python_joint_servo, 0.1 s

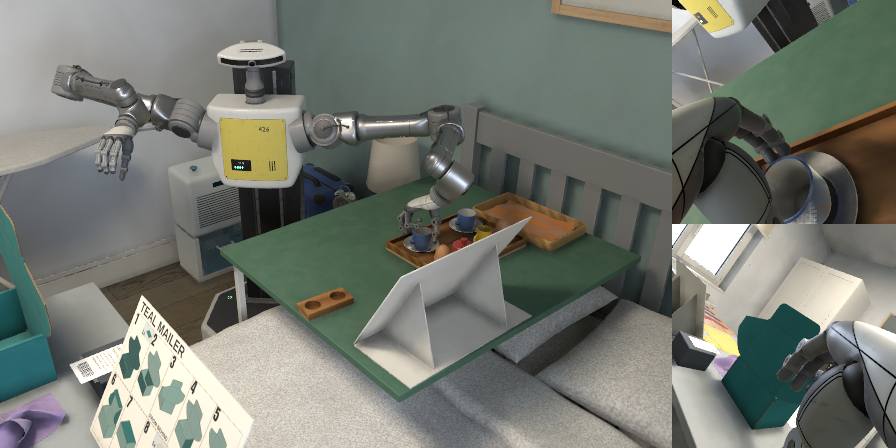R joints 144 109 -117 144 -128 61 -102, 497 -302 262, 58 -1 -81, 81 -2 58, 69, tips 12 8 134, 25 94 136, 7 93 135, -11 94 131. L joints 30 97 -28 97 134 -101 -107, 417 545 58, 0 0 -100, 53 85 0, 76, tips 11 -4 134, 25 -96 136, 7 -97 136, -11 -43 70. Torso joints 553. Base. Camera 2108 469 978, -88 -9 -47, -10 100 -1
right.servo_j([2.515, 1.896, -2.047, 2.510, -2.231, 1.063, -1.782])
right.gripper.move(0.069)
right.move_thumb(0.012, 0.008, 0.134)
right.move_index(0.025, 0.094, 0.136)
right.move_middle(0.007, 0.093, 0.135)
right.move_ring(-0.011, 0.094, 0.131)
left.servo_j([0.516, 1.699, -0.490, 1.693, 2.333, -1.762, -1.862])
left.gripper.move(0.076)
left.move_thumb(0.011, -0.004, 0.134)
left.move_index(0.025, -0.096, 0.136)
left.move_middle(0.007, -0.097, 0.136)
left.move_ring(-0.011, -0.043, 0.070)
torso.move(0.553)
base.move(0.000, 0.000, 0.000)

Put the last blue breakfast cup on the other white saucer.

right.move_thumb(0.012, 0.009, 0.134)
right.move_middle(0.007, 0.094, 0.136)
left.servo_j([0.527, 1.707, -0.482, 1.689, 2.344, -1.779, -1.854])
left.move_thumb(0.011, -0.005, 0.134)
left.move_middle(0.007, -0.096, 0.136)
left.move_ring(-0.011, -0.043, 0.071)
